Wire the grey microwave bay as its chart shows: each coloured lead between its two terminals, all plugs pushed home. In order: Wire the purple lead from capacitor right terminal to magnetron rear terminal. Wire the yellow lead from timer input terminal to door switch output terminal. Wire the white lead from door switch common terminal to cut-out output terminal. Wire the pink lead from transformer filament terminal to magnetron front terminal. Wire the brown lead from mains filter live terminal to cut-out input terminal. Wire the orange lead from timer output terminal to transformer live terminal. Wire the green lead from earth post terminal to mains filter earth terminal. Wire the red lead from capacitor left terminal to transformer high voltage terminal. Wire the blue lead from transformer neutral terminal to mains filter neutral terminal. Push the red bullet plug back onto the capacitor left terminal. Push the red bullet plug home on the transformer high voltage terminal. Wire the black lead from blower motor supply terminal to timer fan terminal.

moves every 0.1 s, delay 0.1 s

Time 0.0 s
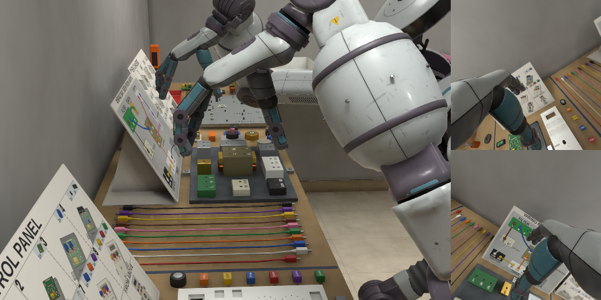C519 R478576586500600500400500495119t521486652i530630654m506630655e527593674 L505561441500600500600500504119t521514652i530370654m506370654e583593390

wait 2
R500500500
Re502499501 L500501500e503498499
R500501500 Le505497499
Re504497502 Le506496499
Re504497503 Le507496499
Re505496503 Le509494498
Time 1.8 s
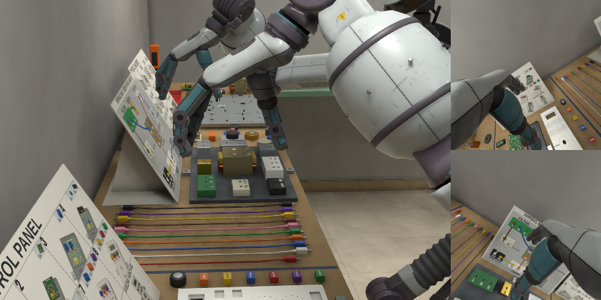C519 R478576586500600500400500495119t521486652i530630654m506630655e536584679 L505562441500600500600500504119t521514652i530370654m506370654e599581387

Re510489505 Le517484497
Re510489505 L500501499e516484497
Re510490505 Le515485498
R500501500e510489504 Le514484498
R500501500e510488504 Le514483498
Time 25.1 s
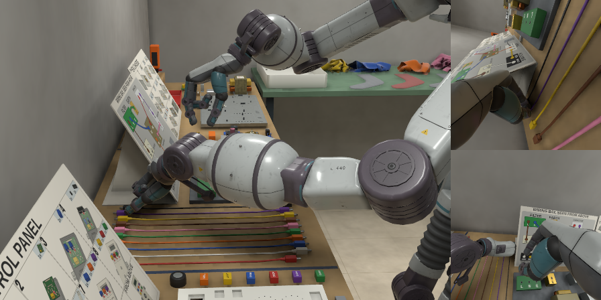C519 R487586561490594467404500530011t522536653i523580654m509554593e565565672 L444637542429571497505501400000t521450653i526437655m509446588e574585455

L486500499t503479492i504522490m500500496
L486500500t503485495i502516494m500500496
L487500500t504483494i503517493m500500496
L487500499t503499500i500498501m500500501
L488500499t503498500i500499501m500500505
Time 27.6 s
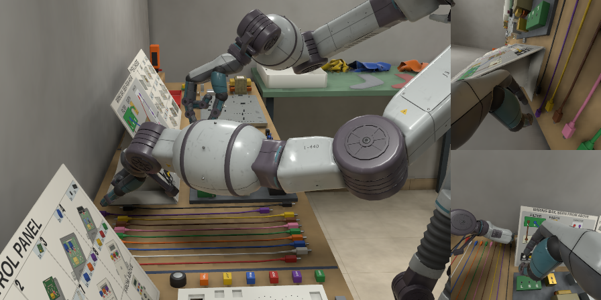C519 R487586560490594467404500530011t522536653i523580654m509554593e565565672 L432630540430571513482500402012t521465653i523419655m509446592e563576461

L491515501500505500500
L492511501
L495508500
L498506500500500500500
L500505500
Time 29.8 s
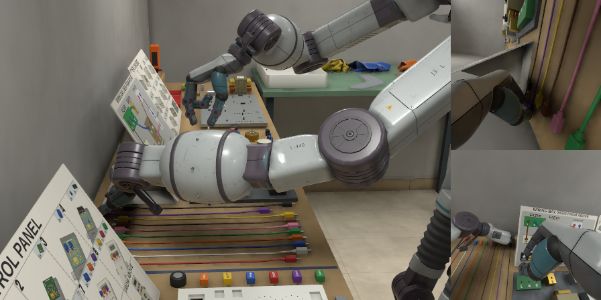C519 R487586561490594467404500530011t522536653i523580654m509554593e566565672 L428638541432570520474502404000t521455654i523425657m509446592e559576471

Lt501492496i502514495m500500496
Lt501489496i502515495
Lm500500496
Lm500500496
Lm500500496
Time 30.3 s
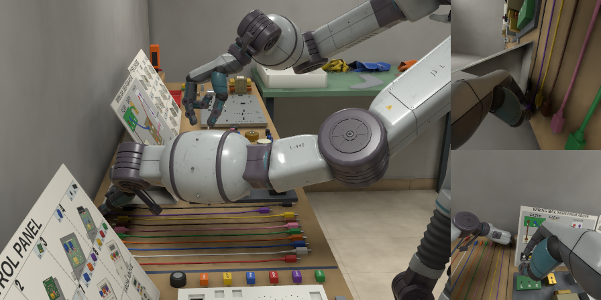C519 R487586561490594467404500530011t522536653i523580654m509554593e566565672 L428638541432570520474502404000t521455652i524428656m509446588e559576471

Lm500500496
hold
Lm500500496
R499501499 L498498498498498497500
R499503499e499498500 L495487498497495494500e491485495
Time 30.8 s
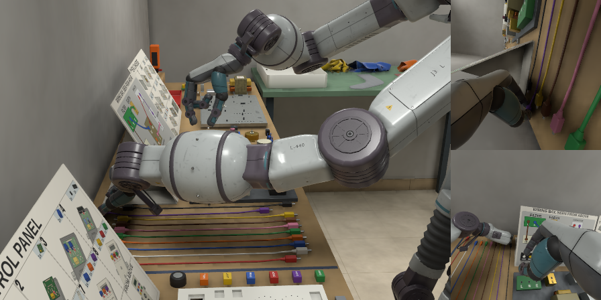C519 R487586561490594467404500530011t522536653i523580654m509554593e566565672 L428638541432571520474502403000t521455652i524428656m509446582e559576471

R500504498e499499500 L493472499497493491500m500499498e486476492
R501505498e501501499 L493460500498491488500e483470493
R502508498e501503498 L497458501498489485500
R502508498 L499457500498488484500t502491498i502511496m500499499
R501507497 L501457499499489484500t502490498i502512496
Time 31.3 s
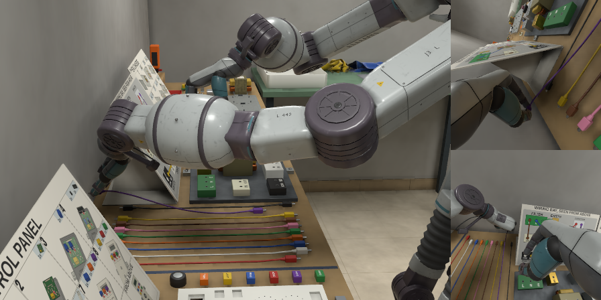C519 R487589559490594467405500530011t522536653i523580654m509554593e566566672 L426619540448585505492501400000t521456653i524429656m509444579e550561467

R501508497 L503458498500489484500
R501508497 L506460497501489484500t503488497
R501507498 L509461497501489484500
R501507498 L512462497501489484500e492476494
R501507498 L514463498502489485500e494477492
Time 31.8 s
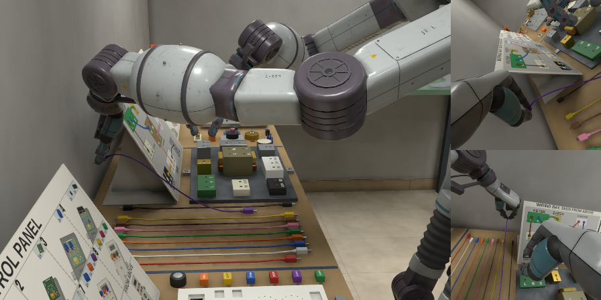C519 R488593558490594467404500530011t522536653i523580654m509554593e566568671 L431597538475597498513501401000t521456653i524430655m509444579e545548464

R501507497 L515466497503489485500
R501507497 L517468495504488484500
R501509497 L518469495504489484500
R501508498 L519470495505489485500
R501507498 L521472496506489486500
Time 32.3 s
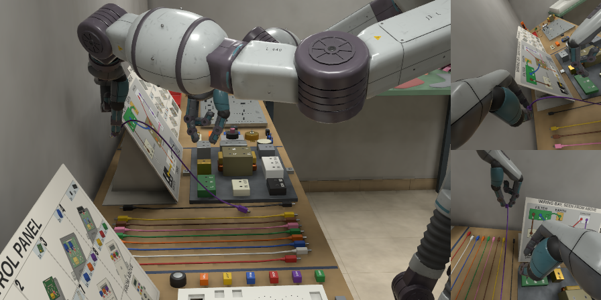C519 R488597557490594467404500530011t522536653i523580654m509554593e567569670 L441581536499600500532500405000t521456653i524430655m509444579e544541460

R501507497 L522475495506489486500
R501506497 L523476495507489485500e506496483
R500506497 L523478495508489485500
R500508498 L523480495508489486500
R501508498 L524482496508489487500
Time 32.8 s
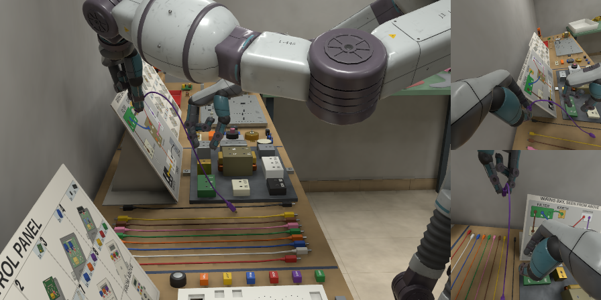C519 R488601555490594467404500530011t522536653i523580654m509554593e568572669 L455567534525595516553500415000t521456653i524430655m509444579e549540449

R501507498 L524484495509489487500
R500507498 L524486496510489487500t504488496i502510497
R500508498 L524488495511488488500
R500508498e500501499 L524490496511488488500
R500507498e500501499 L522492497510490489500
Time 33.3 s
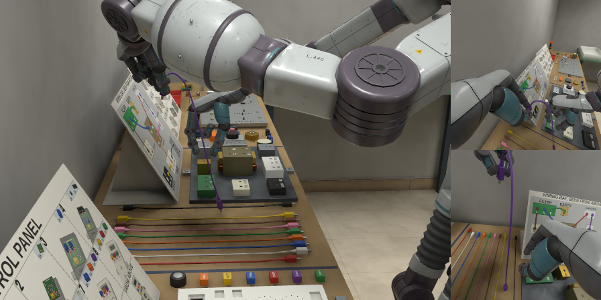C519 R488604554490594467404500530011t522536653i523580654m509554593e568573668 L467560533538585537569500427000t522456653i525429656m509444579e556544439

R500507498e500502499 L518494498509492491500
R500507498e501503498 L514496498508493493500e516508484
R500507498e501503498 L511498499507494494500t502490497i501509497
R499506498e501502498 L507497499505496496500t502491498
R500508498e501503498 L505500500503497497500t501495499i500506498
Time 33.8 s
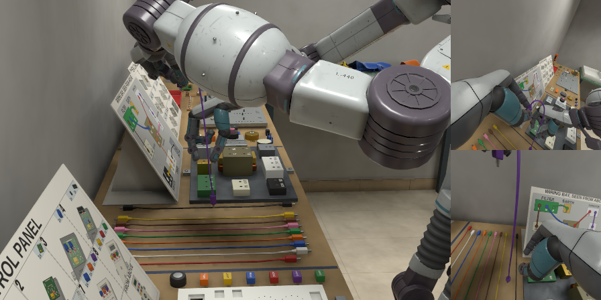C519 R488607553490594467404500530011t522536653i523580654m509554593e569574667 L476556533543573554578500438000t522456653i525429656m509444579e565549430

R500508499e501503498 L501501500502498499500t501494498m500501502
R500508499 L497502500m500501503
R499507498 L490502501
R500508498 L481504501
R500507499 L478504500500500499500
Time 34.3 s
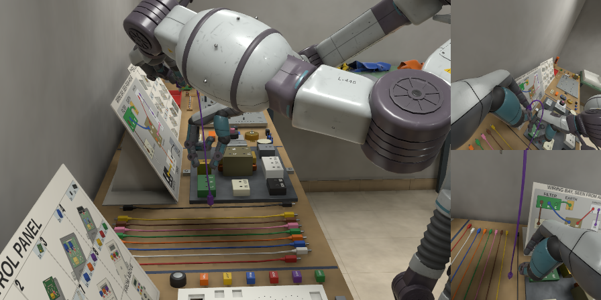C519 R488612552490594468404500530011t522536653i523580654m509554593e569576666 L473557533543571556579500439000t522456653i524429656m509445582e564551432

R499506499 L482504501t501493498m500500501
R499503499 L489503501
L496501500
R501500500
hold
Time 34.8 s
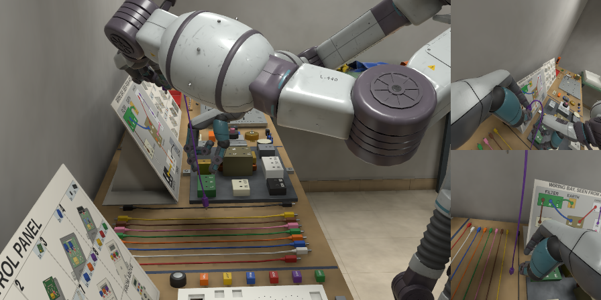C519 R488614552490594467404500530011t522536653i523580654m509554593e570577666 L467558533544570556579500439000t522456653i524428656m509445582e561550436

hold
hold
hold
hold
hold
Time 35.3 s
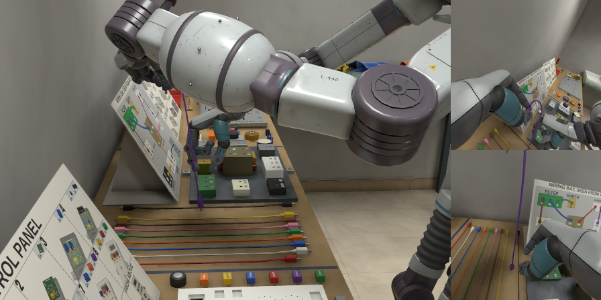C519 R488614552490594467404500530011t522536653i523580654m509554593e570577666 L467558533543570556579500439000t522456653i524428656m509445582e561550435

hold
hold
hold
hold
hold
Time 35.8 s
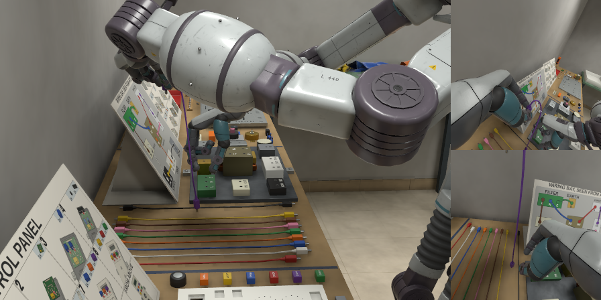C519 R488614552490594467404500530011t522536653i523580654m509554593e570577666 L467558533543570556579500439000t522456653i524428656m509445582e561550435

hold
hold
hold
hold
hold
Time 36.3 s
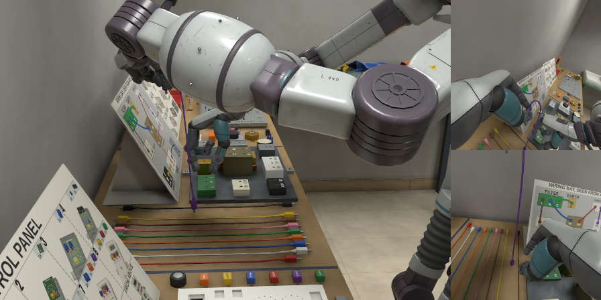C519 R488614552490594467404500530011t522536653i523580654m509554593e570577666 L467558533543570556579500439000t522456653i524428656m509445582e561550435

hold
hold
hold
hold
hold
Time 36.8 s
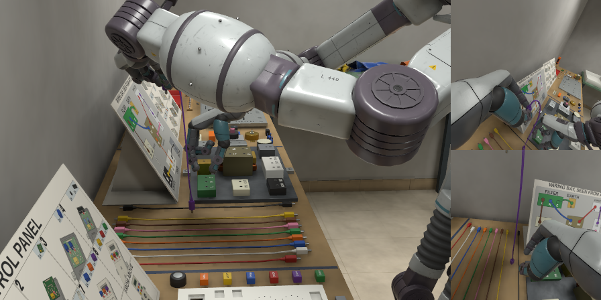C519 R488614552490594467404500530011t522536653i523580654m509554593e570577666 L467558533543570556579500439000t522456653i524428656m509445582e561550435

hold
hold
hold
hold
hold
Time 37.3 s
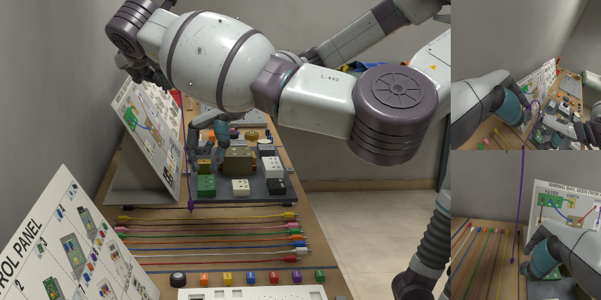C519 R488614552490594467404500530011t522536653i523580654m509554593e570577666 L467558533543570556579500439000t522456653i524428656m509445582e561550435

R498505497500508500500
R496510495500516500500
R495513493500519500500e496516472
R494513492500519500500e495514471
R495513492500519500500
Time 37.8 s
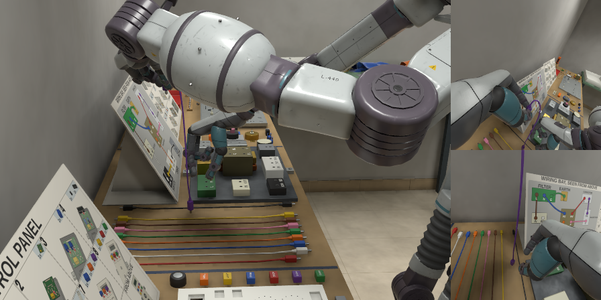C519 R486618550482594470415501552011t522536653i523580654m509554593e569583655 L467558533543570556579500439000t522456653i524428656m509445582e561550435

R496513493500518499500
R495513493500518500500
R494514493500518500500
R494518492500514500500e498510472
R493521492501509500500e498506480
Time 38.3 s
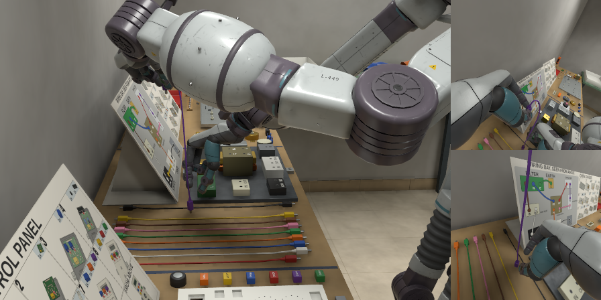C519 R483625547475594474433503575011t522536653i523580654m509554593e568589642 L467558533543570556579500439000t522456653i524428656m509445582e561550435

R494518495
R497514497
R498509498
R499506498
hold
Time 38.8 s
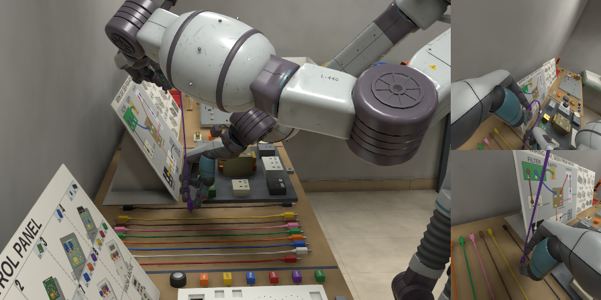C519 R480633544474594477437502578011t522536653i523580654m509554593e568592635 L467558533543570556579500439000t522456653i524428656m509445582e561550435

hold
hold
hold
hold
Rt500503500i500498500
Rt500505500i500497500
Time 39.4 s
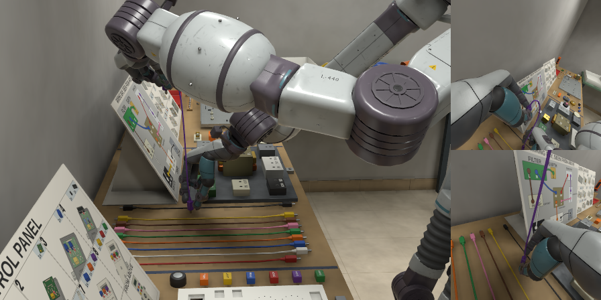C519 R480633544474594477437502578011t522536653i523580655m509554593e568592635 L467558533543570556579500439000t522456653i524428656m509445582e561550435

Ri500497500
Rt500504500i500496500
Rt499504500
Rt500504500i501496500
Rt500504500i501496500
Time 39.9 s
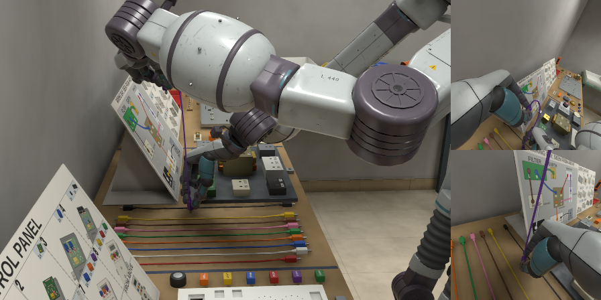C519 R480633544474594477437502578001t521543653i524575655m509554593e568592635 L467558533543570556579500439000t522456653i524428656m509445582e561550435

Rt500504500
Rt500502499i500499499
Rt501508497i501493497m500500497
Rt502513495i502487495m500499496
Rt502514495i502485495
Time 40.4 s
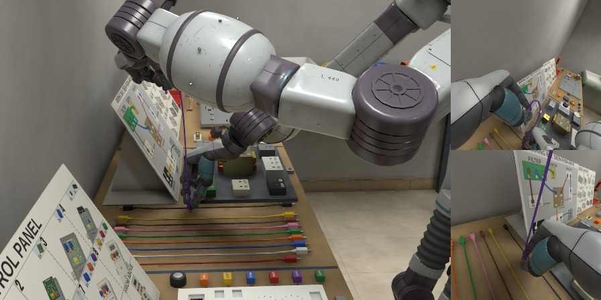C519 R480633544474594477437502578000t521545653i524573654m509555591e568592635 L467558533543570556579500439000t522456653i524428656m509445582e561550435

Rm500500496
Rm500500496
Ri502487496m500500496
Rm500500496
hold
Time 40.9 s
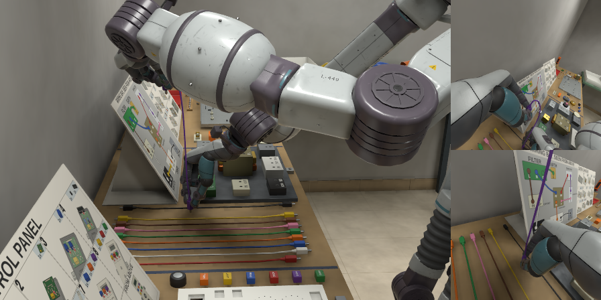C519 R480633544474594477437502578000t521546652i524572654m509554585e568592635 L467558533543570556579500439000t522456653i524428656m509445582e561550435

R500493502m500500496 L500501502
R501481505 L501503506500501501500
R502468512500498500500m500501497e495490516 L502507516500502501500
R505461523500496500500e497485529 L504513528501503501500
R507458533500495499500e500483538 L505517536501503501500
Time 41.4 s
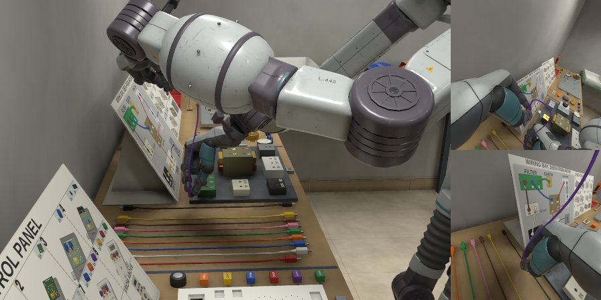C519 R481623548474594476436502577000t521546652i524572654m509555580e567590638 L468560537544571556578501438000t522456653i524428656m509445582e560551437

R508458537500494499500e502482540 L505517537501503501500
R508461538500494499500e505482542 L505518537501504501500
R508463539499494499500e508481543 L505520540501504501500
R509468542499494499500e512480546 L505521544501504501500
R510473546500494499500e517479548 L506522548501505502500
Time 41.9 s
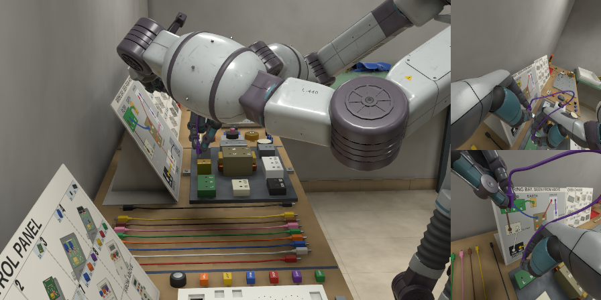C519 R486601569477593473427502569000t521546652i524572654m509555580e571578665 L471571560547570554573503432000t522456653i524428656m509445582e556558451

R511480548500494499500e522479548 L507524550501505502500
R510487547500494499500e526479547 L507524550501504502500
R511494546500494499500e530479546 L507524549501504501500
R510498546500495499500e533477545 L507524549501505501500
R510502547499495499500e535475544 L506523549501505502500t501492498i501507498m500500499
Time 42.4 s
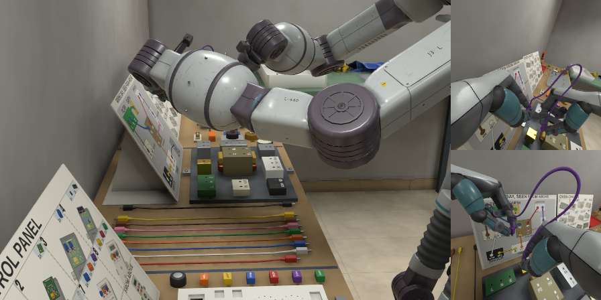C519 R492595594481594471421502561000t521546652i524572654m509555580e585567689 L475584587550570550566506425000t522456653i524428656m509445582e552564470

R510505547499495500500e537473542 L506524550502505502500t501493498i501506498
R511508547500495500500e538472539 L507525550502504502500
R511509546500495500500e539468536 L507523549501504502500i501507498
R511513545499495499500e539466534 L507523548501504502500t501491498i501508498m500500499
R511518545499495499500 L507524549501505501500t501490498i501509498m500500498
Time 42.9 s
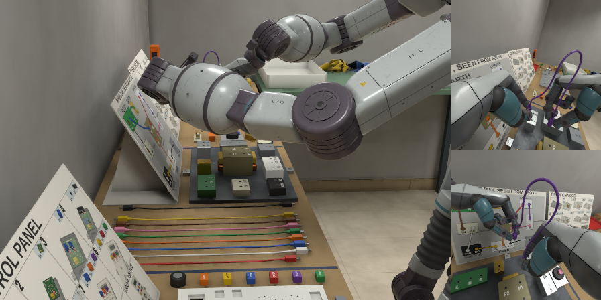C519 R498599618484594469415503553000t521546652i524572654m509555580e605551709 L478596613553570548559511420000t522456653i524428656m509445581e549568492

R510524544499495500500 L507529548501505501500t502489497i502510497e498501547
R508528542500495500500 L505530545501504502500i502512497e496493541
R507532532500496500500 L503533532501502502500t502489496i502512496m500499499e496489531
R504534517 L502534516e497491519
R501526506 L500525503500500501500t502489497e498495508
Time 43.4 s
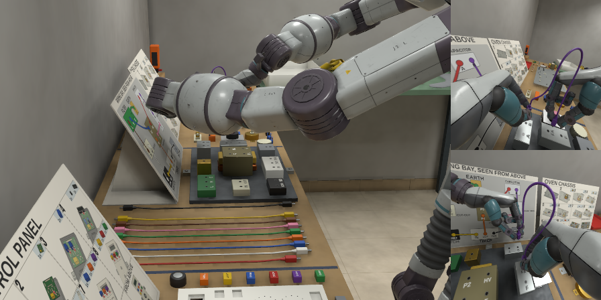C519 R502614637487594468411503546000t521546652i524572654m509555580e618541718 L481613633555570546553513416000t522456653i524429656m509444579e548565512

R501513500 L499512499m500500499e499499502
R500502499 L499502499t502491497i501510497e499500499
R500499500 L500499500t502494498i501507498
Lt501495499i501506499m500501502
Lt501494499m500501503
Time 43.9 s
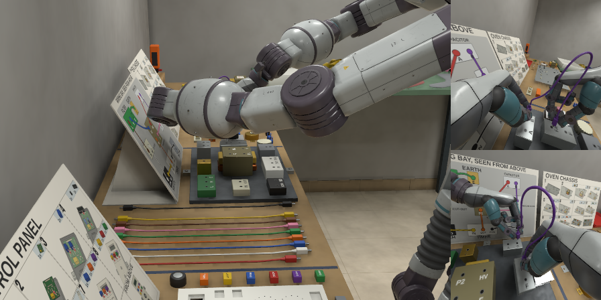C519 R502617637487594468412503546000t521546652i524572654m509555580e618542717 L481616632554570546553513416000t522456653i524429656m509444578e548564513

Li501506498
Lt501493498m500500502
hold
hold
hold
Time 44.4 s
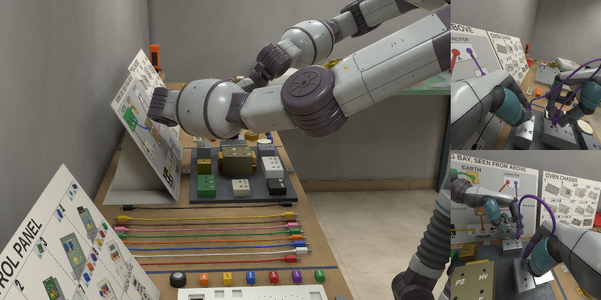C519 R502617637487594468412503547000t521546652i524572654m509555580e618542717 L481616632554570546553513416000t522456653i524428656m509445582e548565513

R501500500500500502500 L502500500496500500500t501492498i501508498e494492495
R501501500500500505500 L504501501492500501500t502491498i501509498m500500498e490484491
R501501500500500506500 L503500500493500501500t502490497i501510497e492486494
R502501500500500506500 Lt502491497i502509497m500500497
L501502500
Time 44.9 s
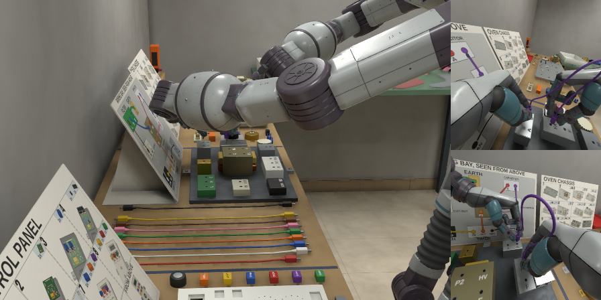C519 R502618637480593468412497547000t521546652i524572654m509555580e620542718 L482617632554574540553506416000t522456653i524428656m509445580e545560511

R500502500 L500504501e499497500
R499502500 L500504501i501509498m500499499e498495500
R499503500 L499503500e498495500
R500503500 L500504499e499497500
R501504500 L500503500e499497500
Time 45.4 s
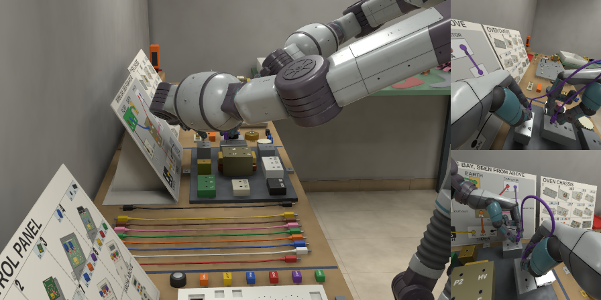C519 R502619637479592468412496547000t521546652i524572654m509555580e621542718 L482619632554574540553506416000t522455653i524428656m509444578e544558511

R500504500 L500503501e498496501
R500505499 L500504501e499497501
R500505499 L500505500e500499501
R500506499 L500505500
R500507499 L500506500t502490497i501511496
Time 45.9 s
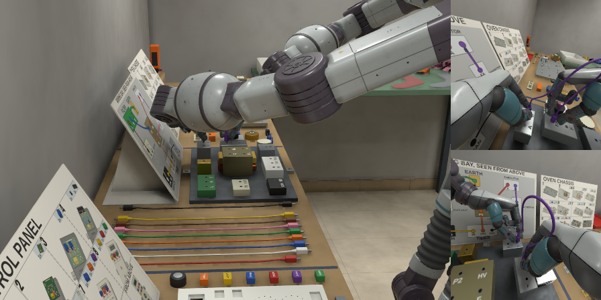C519 R502620637479592468412496547000t521546652i524573654m509555580e621543717 L482620632554574540553507416000t522455653i524428656m509444578e544557512

R500508500 L500507500t502489497i502513496
R500508500 L500506501t501487496i502514495
R500508499 L500504501t501486496i503516495
R500505499 L500501500t501484495i503517494
R500502500 L500499500t501483494i503518494
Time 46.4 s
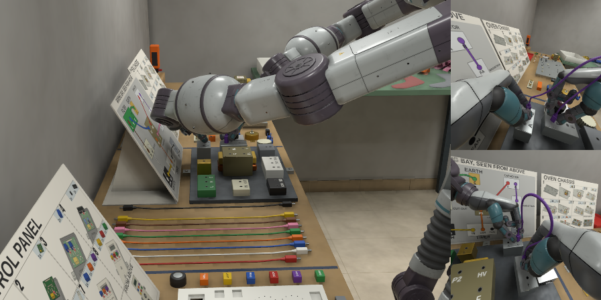C519 R502622637479592468412496547000t521546652i524573654m509555580e621544717 L483622633554574540553507416000t523455653i525428656m509444578e544558513

hold
L499499500
L499499500t501489497i502513496
Lt501493498i501509497
hold
hold
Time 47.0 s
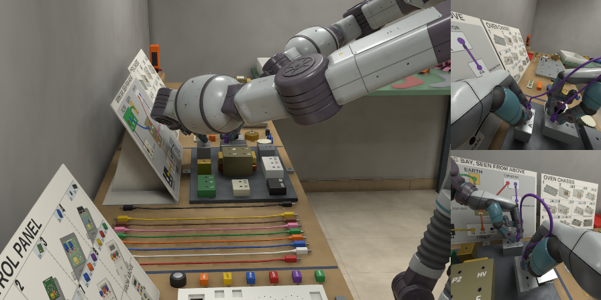C519 R502622637479592468412496547000t521546652i524573654m509555580e621544717 L483622633554574540553506416000t523455653i524428656m509444578e544558512

Lt501496499i501505499
L500500499t500499500i501500500
Lt500501500
Li500499500
Lt500501500
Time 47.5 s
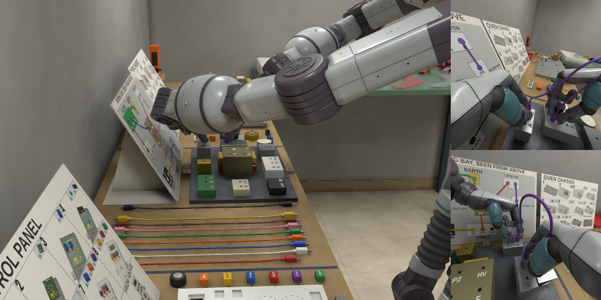C519 R502622637479592468412496547000t521546652i524572654m509555580e621544717 L483622632554574540553506416001t522456653i525426656m509444578e544558512

Lt500501500i499499500
L501498501t500505500i499495499m500500501
L501496501i499494499m500500502
L501496500i499497499m500502508
L500499500t500501500m500502510
Lt499499500i500502500m500501506
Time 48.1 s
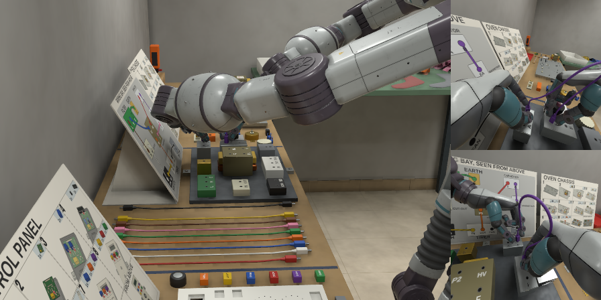C519 R502622637479592468412496547000t521546652i524573654m509555580e621544717 L483620632554574540553506416008t522462653i523421655m509445583e544558511

Lm500500503
Lt499498500i500503500m500500505
Lt500495500i501505500
Li501507500
Lt500495500i501507500
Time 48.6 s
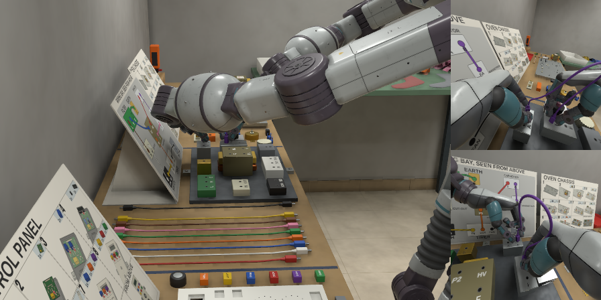C519 R502622637479592468412496547000t521546652i524573654m509555580e621544717 L483620633554574540553506416002t521458653i524426655m509446592e544558511

Lt500496500i500502499
Lt500496499i501505498
Lt501490497i502511496m500500497
Lt502485494i503517494m500501496
Lt502485495i503518494
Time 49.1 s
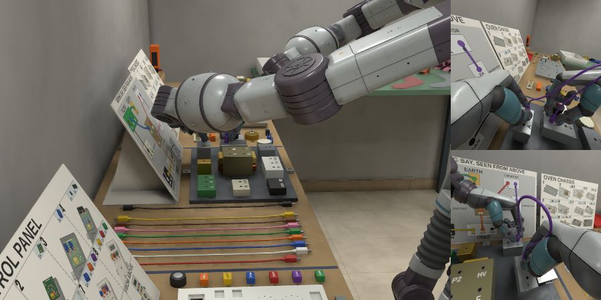C519 R502622637479592468412496547000t521546652i524573654m509555580e621544717 L483620633554574540553506416000t522456653i524428655m509446592e544558511

L500500500t502484495m500500496
Lm500500496
Lm500500496
Lm500500496
hold
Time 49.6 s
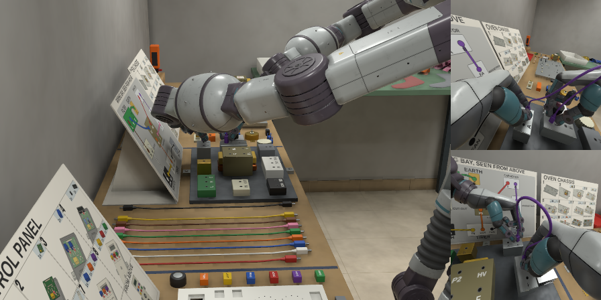C519 R502622637479592468412496547000t521546652i524573654m509555580e621544717 L483620633554574540553506416000t522456653i525429655m509446585e544558511

L500500502497500501500m500500496
L501500503494500502500
L501501502495500501500
L500504501m500499498
L500506500
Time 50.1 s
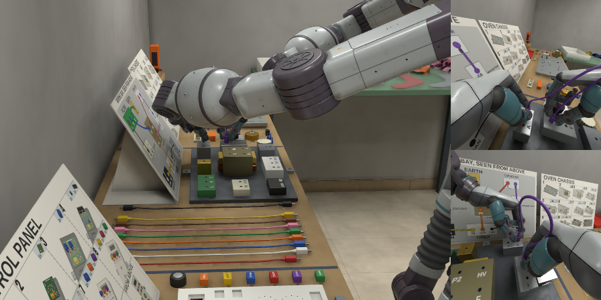C519 R502622637479592468412496547000t521546652i524573654m509555580e621544717 L483620633553577535553503415000t522456653i525429655m509446580e543555511

L500507500
L501508500
L501509500m500499499
L501505500
L500501500
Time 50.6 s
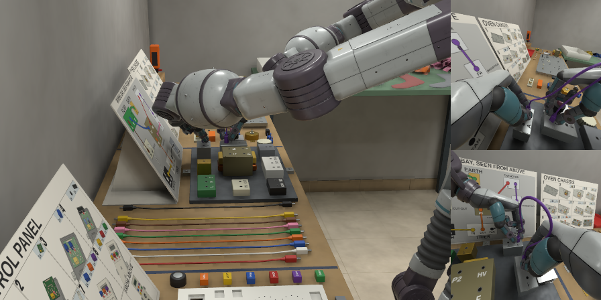C519 R502622637479592468412496547000t521546652i524573654m509555580e621544717 L483622633553577535553502415000t522456653i525429655m509445579e543556513

hold
L500501500
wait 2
Rt501511497i502488496 Lt501492497i501509497
Rt501503499i501496498m500501504 Lt501500500i500501500
Rt500493501i499505500m500499505 Lt500501500i500499500
Rt500490501i499508501m500499511
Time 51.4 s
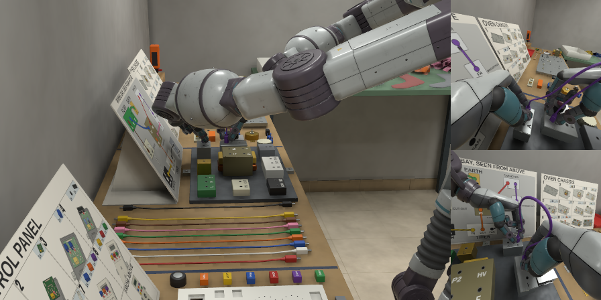C519 R502622637479592468412496547000t521544652i524574654m509555583e621544717 L483622633553577535553502415001t522457653i525428656m509444578e543556512

Rt500490501i499508501 Lt500501500i500499500
R500500500i499505501m500500506
Rt500498500i500501500m500500503 Lt500505500i500495500m500500501
Lt500508500i499491499m500501507
Lt500506500i499493499m500502509
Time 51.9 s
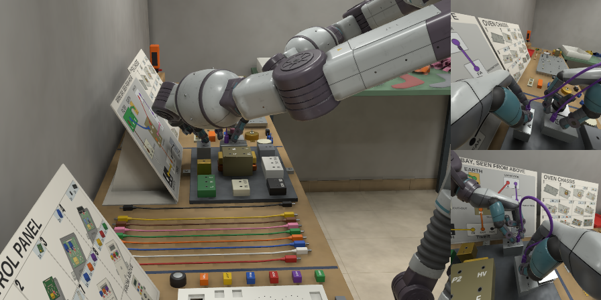C519 R502622637479592468412496547012t521535653i523581655m509554592e621544717 L483622633553577535553502415005t522460653i525425655m509444579e543556512

Lm500502509
Li499500500m500500507
Lm500500503
Lt499500500m500500503
Lm499499503
hold
